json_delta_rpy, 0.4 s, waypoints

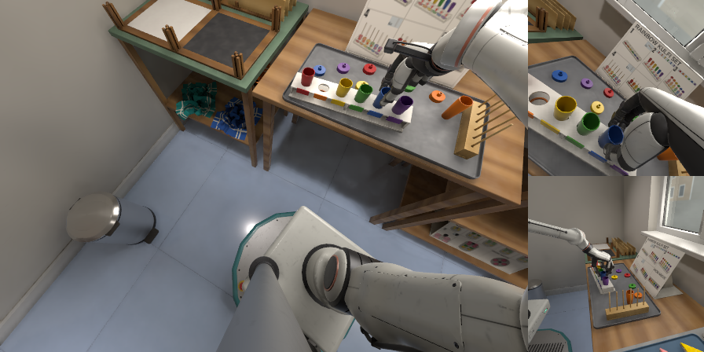R 572 184 93, 1 0 -100, 96 29 1, 30, tips 22 40 176, 34 92 178, 8 91 178, -14 61 79, -31 60 72. Base. Camera -15 192 550, 28 23 -93, 63 -78 0

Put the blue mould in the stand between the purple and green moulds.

{"arm": {"position": {"x": -0.5, "y": 0.0, "z": -9.5}, "rotation": {"roll": -0.3, "pitch": 0.4, "yaw": -0.2}, "grip": 0.11, "thumb": {"thumb_x": 1.0, "thumb_y": 9.4, "thumb_z": -2.0}, "index": {"index_x": -0.7, "index_y": -4.2, "index_z": -1.3}, "middle": {"middle_x": -0.3, "middle_y": -5.6, "middle_z": -2.3}, "ring": {"ring_x": -0.6, "ring_y": -0.4, "ring_z": 0.3}, "little": {"little_x": 0.7, "little_y": -0.4, "little_z": 0.4}}, "base": {"forward": -0.7, "left": 0.7, "turn_left": 0.0}}
